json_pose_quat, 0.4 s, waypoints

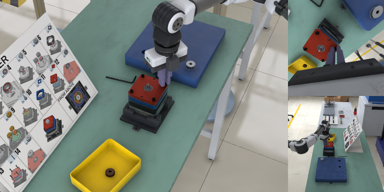R 679 209 118, 0 1 -100, -41 -91 -1, 8. Camera 203 979 1024, 39 -55 -73, -81 -59 1
{"arm": {"position": [0.679, 0.209, 0.118], "rotation": [0.003, -0.977, 0.211, 0.002], "gripper": 0.008}}

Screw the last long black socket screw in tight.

{"arm": {"position": [0.679, 0.209, 0.119], "rotation": [0.003, -0.787, 0.617, 0.000], "gripper": 0.000}}
